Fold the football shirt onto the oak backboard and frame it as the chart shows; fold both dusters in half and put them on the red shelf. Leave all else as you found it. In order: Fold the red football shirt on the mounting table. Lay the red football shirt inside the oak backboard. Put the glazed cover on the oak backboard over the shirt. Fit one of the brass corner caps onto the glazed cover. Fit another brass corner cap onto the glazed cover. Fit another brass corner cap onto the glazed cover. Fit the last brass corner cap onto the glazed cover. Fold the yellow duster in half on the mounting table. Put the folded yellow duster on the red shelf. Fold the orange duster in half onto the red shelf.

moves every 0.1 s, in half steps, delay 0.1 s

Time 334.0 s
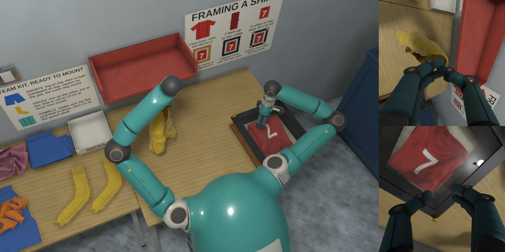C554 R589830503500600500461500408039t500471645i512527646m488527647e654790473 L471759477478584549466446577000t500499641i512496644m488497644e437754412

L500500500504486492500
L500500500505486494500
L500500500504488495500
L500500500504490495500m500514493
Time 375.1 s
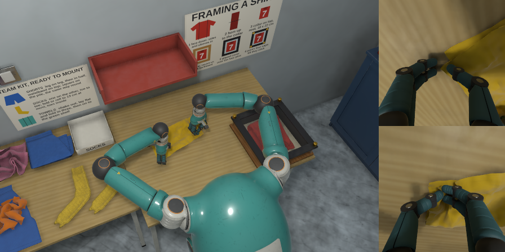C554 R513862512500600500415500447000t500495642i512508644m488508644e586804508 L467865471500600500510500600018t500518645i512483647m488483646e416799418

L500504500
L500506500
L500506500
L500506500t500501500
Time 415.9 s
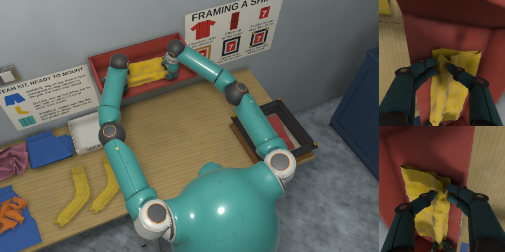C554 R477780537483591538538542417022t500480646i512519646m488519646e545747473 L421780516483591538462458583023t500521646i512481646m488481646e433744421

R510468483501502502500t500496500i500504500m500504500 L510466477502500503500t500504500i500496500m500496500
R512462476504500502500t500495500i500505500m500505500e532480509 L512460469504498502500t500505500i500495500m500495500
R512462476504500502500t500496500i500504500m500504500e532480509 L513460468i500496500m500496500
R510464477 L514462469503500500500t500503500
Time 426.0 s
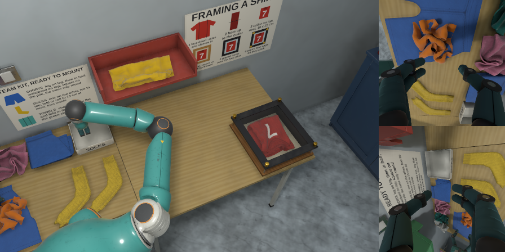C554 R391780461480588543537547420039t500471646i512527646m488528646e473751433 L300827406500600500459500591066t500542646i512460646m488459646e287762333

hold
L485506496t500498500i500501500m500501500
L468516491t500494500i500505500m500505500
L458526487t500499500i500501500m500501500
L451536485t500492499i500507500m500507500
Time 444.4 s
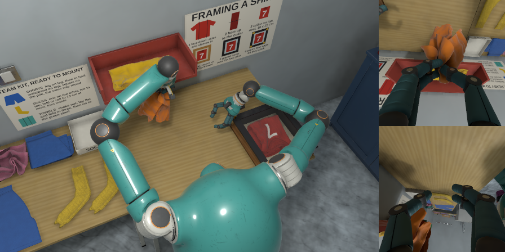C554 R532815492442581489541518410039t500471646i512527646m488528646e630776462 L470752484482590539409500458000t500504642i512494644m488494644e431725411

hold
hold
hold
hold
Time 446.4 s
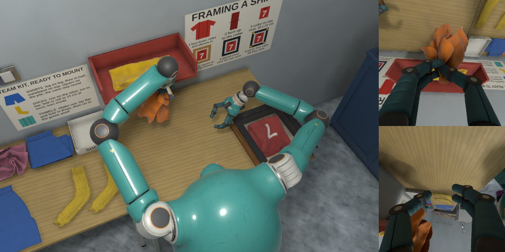C554 R532815492442581489541518410039t500471646i512527646m488528646e630776462 L470752483482590539409500458000t500504642i512494644m488494644e431725411

hold
hold
hold
hold
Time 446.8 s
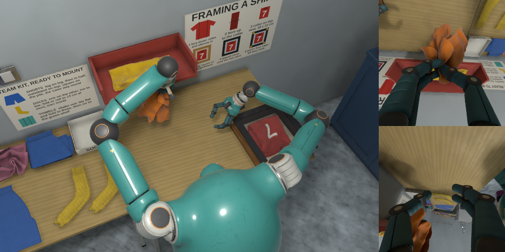C554 R532815492442581489541518410039t500471646i512527646m488528646e630776462 L470752483482590539409500458000t500504642i512494644m488494644e431725411

hold
hold
hold
hold
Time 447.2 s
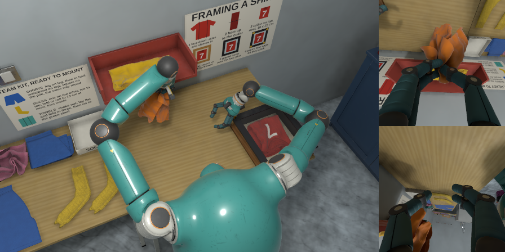C554 R532815492442581489541518410039t500471646i512527646m488528646e630776462 L470752483482590539409500458000t500504642i512494644m488494644e431725411

hold
hold
hold
hold
R497498500504502505500 L500492500
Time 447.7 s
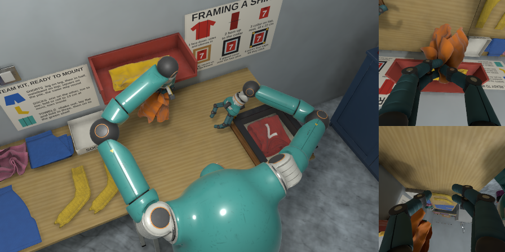C554 R532815492442581489541518410039t500471646i512527646m488528646e630776462 L470752483482590539409500458000t500504642i512494644m488494644e431725411

R494496499507504510500 L500486500
R494496499508506511500 L502484499
R493496500508506511500i500501500 L502484499
R491494502510506513500 L500482500
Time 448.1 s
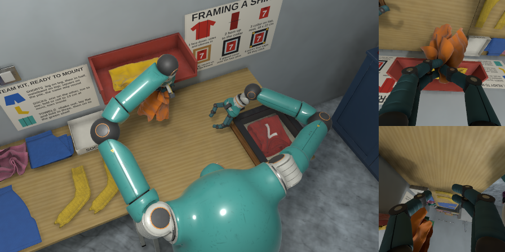C554 R531814492436577496537525410039t500471646i512527646m488528646e632776461 L470749483482590539409500458000t500504642i512494644m488494644e432724411

R490494500509506516500 L500480500
R489494498509508516500 L500480500
R488494497512508516500t500499500m500501500 L500478500
R486494498513510518500 L500476500
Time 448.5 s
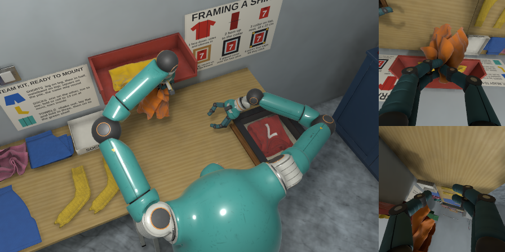C554 R528813492428570505529535411040t500471646i512528646m488528646e636777458 L470745483482590539409500458000t500504642i512494644m488494644e433722410

R483492500514510519500 L500476500e511478494
R480490500516510521500 L500474500e511474492
R479490498517510522500i500501500m500501500 L500472500e513474490
R478490497518512524500 L500472500
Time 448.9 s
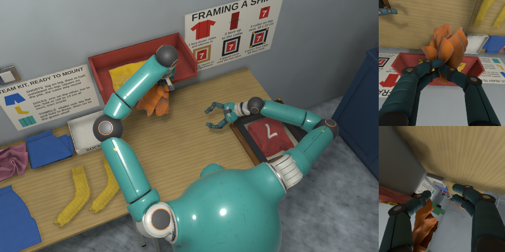C554 R524810492420557517517549415041t500470646i512528646m488528647e639779454 L470740483482590539409500458000t500504642i512494644m488494644e435718409

R475488496519512526500t500499500 L500472500
R469488496519512528500 L500476500
R468486497519512528500i500501500m500501500 L500474500e514480495
R469484498520514527500 L500474500
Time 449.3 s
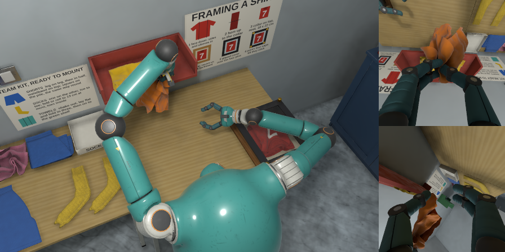C554 R518808492413540530501561421042t500470646i512529646m488529647e639789450 L470734483482590539409501458000t500504642i512494644m488494644e438715408

R469484498520514527500 L500474500
R466484498520514527500 L500478500
R465484496520514527500t500499500 L501480502e514484495
R465484496520514527500 L501480502e514484495
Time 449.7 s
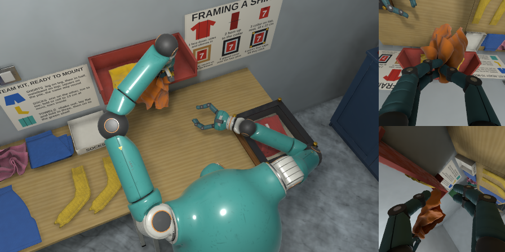C554 R509803491411513544478571433043t500469646i512530646m488530647e630813442 L470728483483590539409501458000t500504642i512494644m488494644e441711408

R464484495520514527500 L500480500e513488498
R462486496518514524500 L498484501
R461484495517512522500i500501500m500501500 L500484500
R462488493516510521500 L500490500
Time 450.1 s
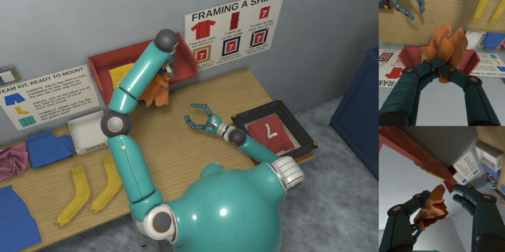C554 R501799491415489552458574447044t500469646i512530646m488530647e613832429 L470724483482590539409501458000t500504642i512494644m488494644e444708407

R464486495516510521500 L500488500e509488496
R466486495514510519500 L500488500e510484493
R469486496513508518500 L500490500e508486494
R472488496512506516500 L500492500
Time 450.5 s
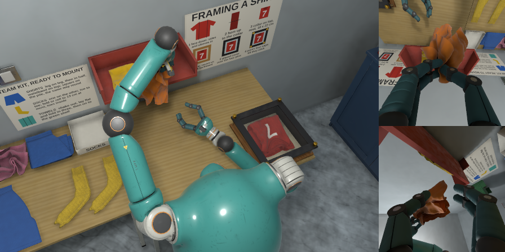C554 R493796489422471555444572459045t500469646i512530646m488531647e597841419 L470722483482590539409501458000t500504642i512494644m488494644e446706406

R473488498511506514500t500499500 L500492500
R475488496510506513500 L500494500
R475490496508506511500 L500496500
R478490497508506511500 L500496500
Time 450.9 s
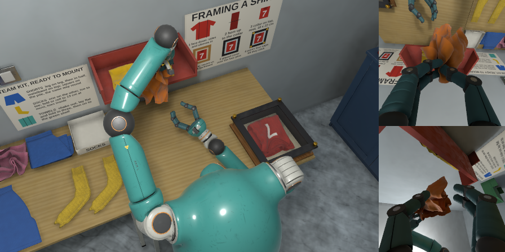C554 R488793489428458556435569468045t500468646i512530646m488531647e585844413 L470720483482590539409501458000t500504642i512494644m488494644e447705405

R480492497506506511500 L500496500
R489496498505504506500
hold
R500500500500500500500
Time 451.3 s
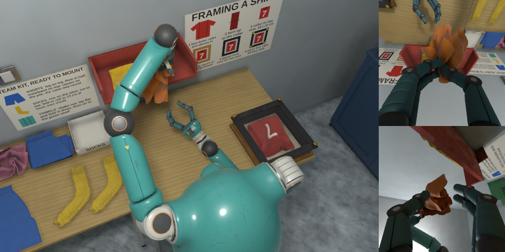C554 R484791488433451556430566473045t500468646i512530646m488531647e576844409 L470720483482590539409501458000t500504642i512494644m488494644e447705405

hold
hold
hold
R500498500 L500498500
R500496500 L500496497
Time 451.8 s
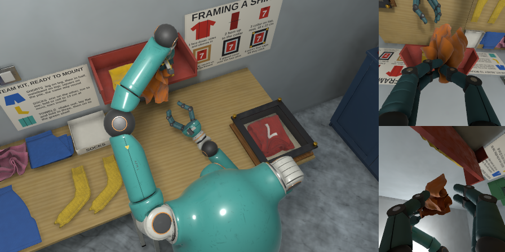C554 R484791488433452556430566473045t500468646i512530646m488531647e576844409 L470720483482590539409501458000t500504642i512494644m488494644e447705405

hold
hold
hold
hold
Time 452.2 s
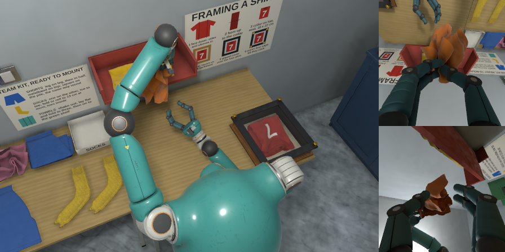C554 R484791488433452556430566473045t500468646i512530646m488531647e576844409 L470719483482590539409501458000t500504642i512494644m488494644e447705405

hold
hold
hold
hold
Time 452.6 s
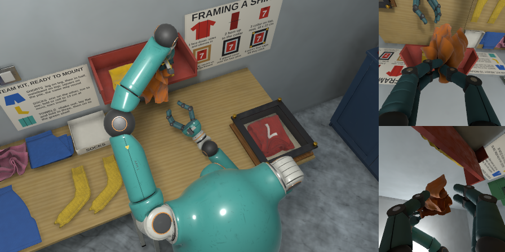C554 R484791488433452556430566473045t500468646i512530646m488531647e576844409 L470719483482590539409501458000t500504642i512494644m488494644e447705405

hold
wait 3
R495494506t500499500i500502500m500502500
R490488510t500497500i500504500m500503500
R485484514i500503500m500503500
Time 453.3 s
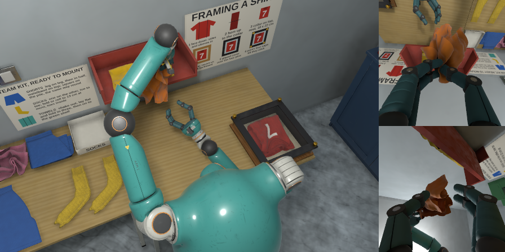C554 R483790489433452556430566473047t500467646i512531646m488531647e575844410 L470719483482590539409501458000t500504642i512494644m488494644e447705405

R483484518t500496500i500504500m500504500
R480480520
R476478521
R474476522
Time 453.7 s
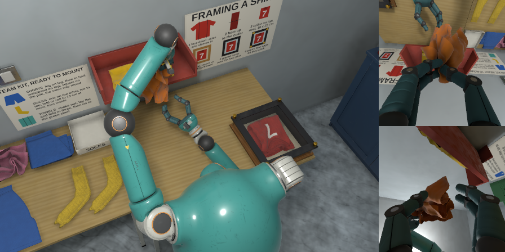C554 R479786493433452556430566473054t500464646i512535646m488535646e571843414 L470719483482590539409501458000t500504642i512494644m488494644e447705405

R475478524
R478480521
R480482517500498500500
R482486513
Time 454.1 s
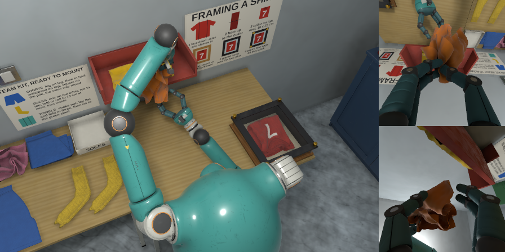C554 R474781498433451556430566473055t500463646i512536646m488535646e565840420 L470719483482590539409501458000t500504642i512494644m488494644e447705405

R487490512
hold
R498498501
hold
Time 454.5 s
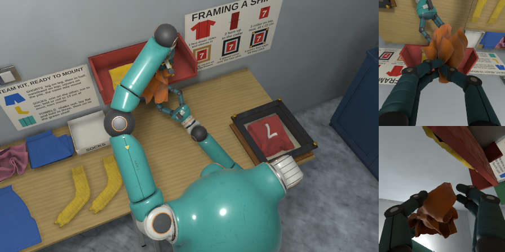C554 R472779500433451556430566473055t500463646i512536646m488535646e563838423 L470719483482590539409501458000t500504642i512494644m488494644e447705405

hold
Rt500501500i500499500m500499500
Rt500502500
R498500501t500508499i500494500m500494500
Rt500505500i500495500m500495500
R497498502t500505500i500495500m500495500
Rt500504500i500495500m500495500
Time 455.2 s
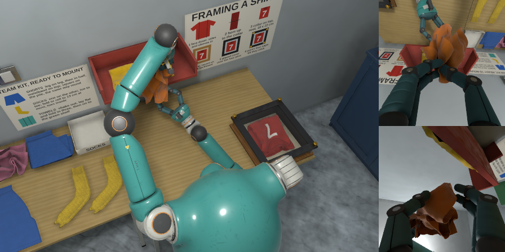C554 R472779500433451556430566473045t500469645i512531646m488531647e562838423 L470719483482590539409501458000t500504642i512494644m488494644e447705405

R498498501t500504499
R498498501t500513497i500490498m500490498
R498498501t500504500i500495500m500495500
Rt500503501i500496500m500496500
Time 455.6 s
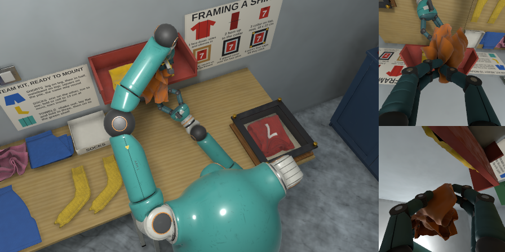C554 R471779500433451556430566473034t500475644i512526646m488526646e562838424 L470719483482590539409501458000t500504642i512494644m488494644e447705405

Rt500498502i500500501m500500501
Rt500508498i500494499m500494499
Rt500518493i500486496m500486496
Rt500525489i500481493m500481493
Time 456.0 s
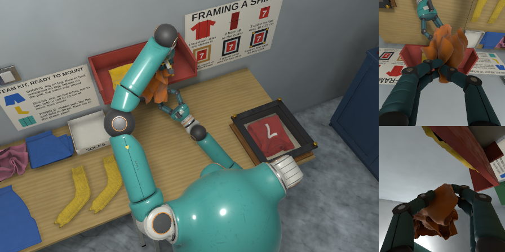C554 R471779500433451556430566473022t500481644i512520646m488520646e562838424 L470719483482590539409501458000t500504642i512494644m488494644e447705405

Ri500484494m500484494
Rt500512495i500489496m500489496
Rt500508498i500490498m500491498
Rt500509497i500490497
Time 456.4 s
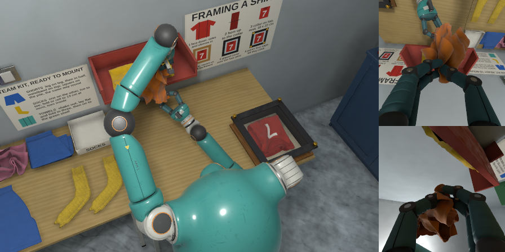C554 R471779500433451556430566473000t500497638i512509643m488507642e562838424 L470719483482590539409501458000t500504642i512494644m488494644e447705405

Rt500510496i500488496m500490497
Rt500512495i500487495m500489496
Rt500512494m500488495
Rt500513493i500486494m500487494
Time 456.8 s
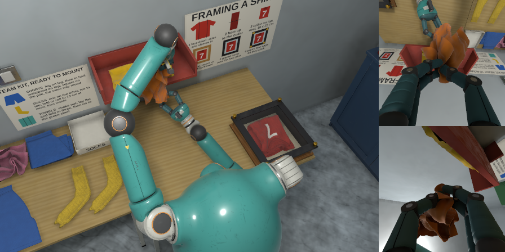C554 R471779500433451556430566473000t500497640i512509644m488507644e562838424 L470719483482590539409501458000t500504642i512494644m488494644e447705405

Rt500513493i500485494
hold
Ri500485493m500487494
Rt500514493
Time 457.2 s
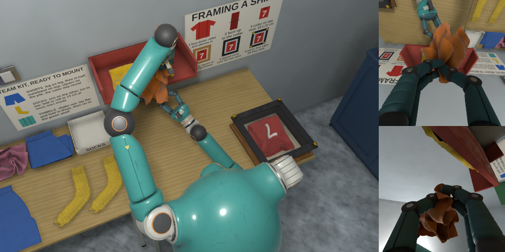C554 R471779500433451556430566473000t500497641i512508645m488507644e562838424 L470719483482590539409501458000t500504642i512494644m488494644e447705405

Rm500486494
Ri500485493
Rt500514492i500484492
Rt500515492m500485493
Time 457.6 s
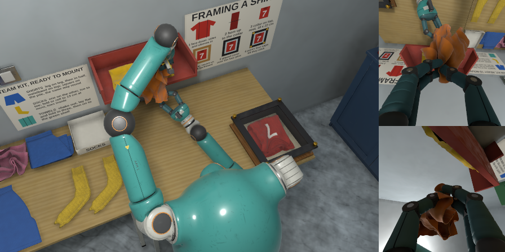C554 R471779500433451556430566473000t500498641i512508645m488507645e562838424 L470719483482590539409501458000t500504642i512494644m488494644e447705405

hold
hold
Rt500515491i500483492
hold
hold
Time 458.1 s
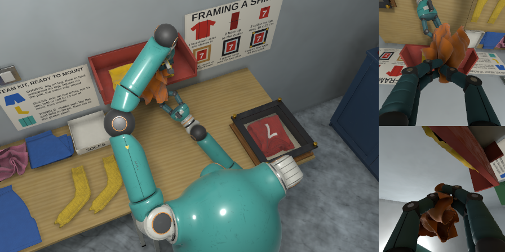C554 R471779500433451556430566473000t500498641i512509645m488507645e562838424 L470719483482590539409501458000t500504642i512494644m488494644e447705405

hold
hold
R504496502498502494500 L492500496500502500500
R511490504496504488500 L484502492503504500500
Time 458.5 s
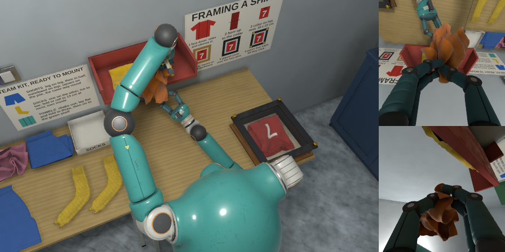C554 R471779501432452556430566473000t500498641i512508646m488507645e562838424 L470719483482590539409501458000t500504642i512494644m488494644e447705405

R514486502496504485500 L480502490503504500500
R514488502495504484500 L477504490503504500500
R517486502495504484500e512496516 L477506490504504499500
R518482504494504482500 L476506488504506499500
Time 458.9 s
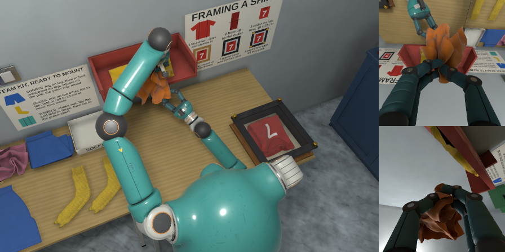C554 R474776501430462560437573473000t500498641i512508646m488507645e565838427 L465720481483589542408501461000t500504642i512494644m488494644e441705403

R518478504494504479500 L474508485506506501500
R518476504492506476500 L472512486506506501500
R520474503492508473500 L470514487506508501500
R520470503492508473500 L472516486507510500500
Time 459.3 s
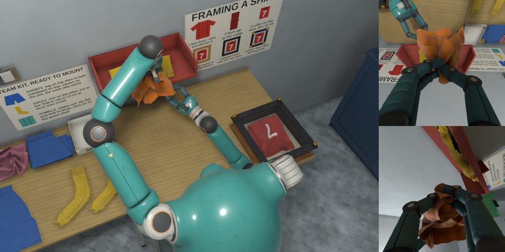C554 R479772502427477565449581471000t500498641i512508646m488507645e568835434 L460722478485587547406503466000t500504642i512494644m488494644e432707398

R520466503490508470500 L472522486507510500500
R520462500490508467500 L475524486507510500500
R519460498492508466500e478444564 L481524492507510500500
R517460500489508466500e468434564 L486528495507510500500
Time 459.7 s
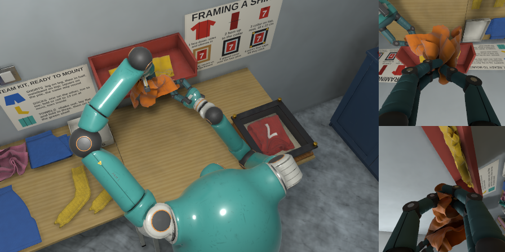C554 R483764503429498570466588468000t500498641i512508646m488507645e567827446 L454727475489584553404504473000t500504642i512494644m488494644e423711392

R514456499489508466500e463422563 L490532497510512500500
R513454498491508464500e461414562 L493534498510514500500
R512452496489510466500e459406556 L495538496510514500500
R512454496489510466500e459404549 L494542499510512500500
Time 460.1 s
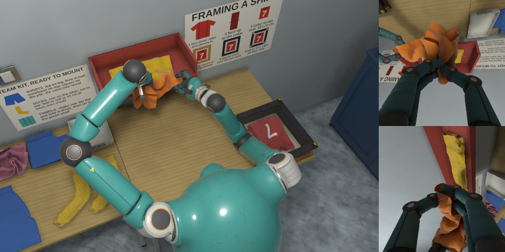C554 R487754503436520574486592463000t500498641i512508646m488507645e559811460 L452734475494580559402505483000t500504642i512494644m488494644e415716387

R510452497490508467500m500484492e462404539 L496544498512512499500
R509454498490508470500e464408529 L497546500510512500500t500483490
R508452497492508473500e474410525 L499544498510512500500
R505456494494506475500e505400534 L499542498508512501500
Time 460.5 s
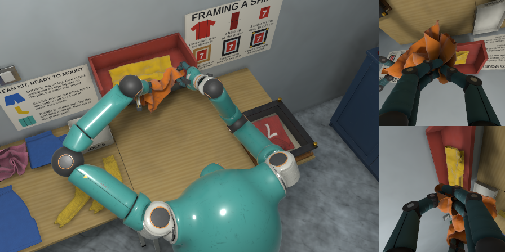C554 R489744502448540576504590456000t500498641i512508645m488507645e551790469 L451743475499575566401506492000t500504642i512494644m488494644e408723382

R504460495495506476500e544382545 L499540498507510500500
R506464498494506479500e555378536 L500538500507508500500
R506470498494504482500e543394520 L499536498506508501500
R502470496494504485500e526412508 L499532498504508499500
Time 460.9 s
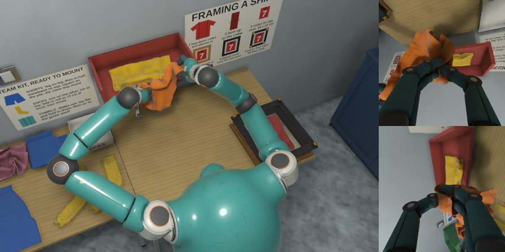C554 R491736502459551576517586452000t500498641i512508645m488507645e557766476 L451752475504571570400506500000t500504642i512494644m488494644e404728378

R499472496495504486500e516424501 L497530500504506499500
R502474496496502488500e512434496 L497526500504504499500
R503484498497500492500e508462497 L500516500
Re503486498
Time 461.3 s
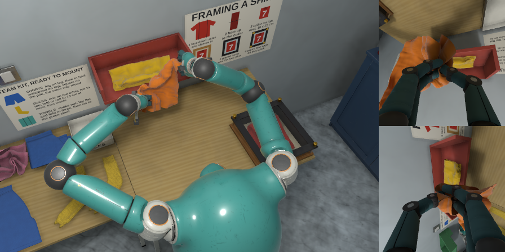C554 R492730501466557575523582448000t500498641i512508645m488507645e561748477 L451758475507569572400506504000t500504642i512494644m488494644e401732376

hold
hold
L500500500
hold
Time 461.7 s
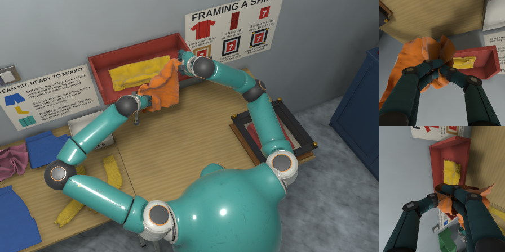C554 R492730501466558575524582448000t500498641i512508645m488507645e562746477 L451759475507569572400506504000t500504642i512494644m488494644e401732376

L500498500501500502500
L500500500501502502500t500488494i500510496m500510496
Lt500501500i500499500m500499500
L500502500502502499500t500510503i500493502m500493502
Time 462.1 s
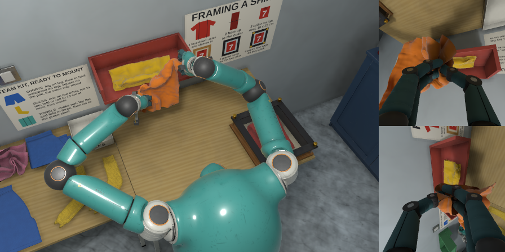C554 R492730501466557575524582448000t500498641i512508645m488507645e562747477 L451758475507569572400506505000t500505642i512494645m488494644e401732376

L500504500503504500500t500511503i500492502m500492502
L499508498503504500500t500515503i500487502m500487502
L498512497504504499500t500506501i500494501m500494501
L494516495510510500500t500511500i500489500m500489500
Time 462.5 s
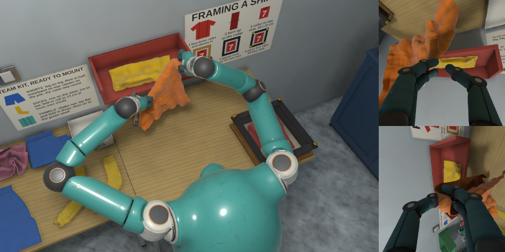C554 R492730501466557575524582448000t500498641i512508645m488507645e562747477 L451760475509568573400506507017t500518646i512484647m488484647e401733375

L492522489514518502500t500503500i500497500m500497500
L483532478516522501500t500510500i500490500m500490500
L479538468518522501500t500503500i500497500m500497500
L475540464517522500500t500510500i500489500m500489500
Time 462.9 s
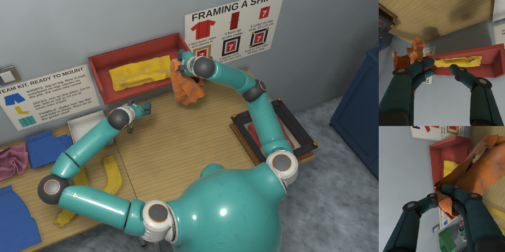C554 R492730501466557574524582448000t500498641i512508645m488507645e562747477 L448765471518560578402503521033t500526646i512476647m488476647e397738366

L475540464514520499500t500503500i500497500m500497500
L479536468513514500500t500509500i500491500m500491500
L484530475510512500500
L491518484
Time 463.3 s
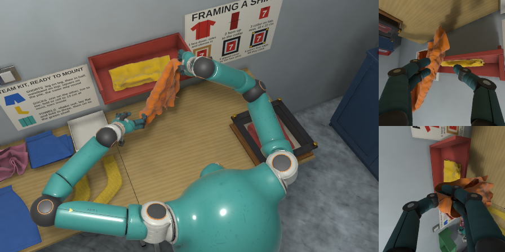C554 R492730501466557575524582448000t500498641i512508645m488507645e562747477 L444773464528551581406500533048t500533646i512469647m488468647e394743351

hold
hold
hold
hold
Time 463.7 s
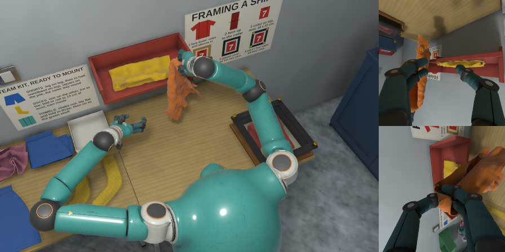C554 R492730501466557575524582448000t500498641i512508645m488507645e562747477 L443775463530550581406499535054t500536646i512465647m488465647e394743348

hold
hold
hold
hold
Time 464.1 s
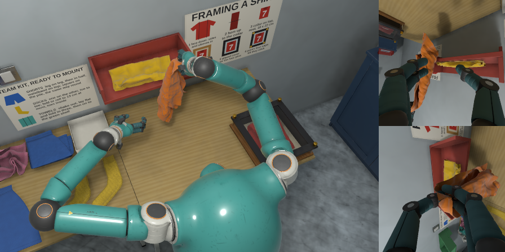C554 R492730501466557575524582448000t500498641i512508645m488507645e562747477 L443775463530550581406500535054t500536646i512465647m488465647e394743348

hold
hold
hold
hold
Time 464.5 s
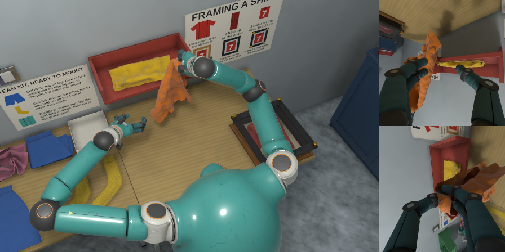C554 R492730501466557575524582448000t500498641i512508645m488507645e562747477 L443775463530550581406500535054t500536646i512465647m488465647e394743348

hold
hold
hold
hold
